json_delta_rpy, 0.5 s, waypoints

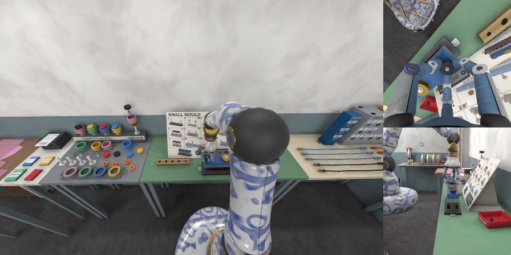R 445 4 122, -1 0 -100, 98 18 -1, 25, tips 0 -20 146, 18 10 146, -18 11 146. Base. Camera 24 141 702, 76 -9 -65, -11 -99 0

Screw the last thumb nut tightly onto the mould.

{"arm": {"position": {"x": 0.1, "y": 0.0, "z": 0.6}, "rotation": {"roll": -0.3, "pitch": -0.2, "yaw": -40.0}, "grip": 0.07, "thumb": {"thumb_x": 0.0, "thumb_y": 18.0, "thumb_z": -8.9}, "index": {"index_x": -23.3, "index_y": -12.6, "index_z": -13.5}, "middle": {"middle_x": 21.6, "middle_y": -11.8, "middle_z": -12.5}}, "base": {"forward": 0.0, "left": 0.3, "turn_left": 0.0}}
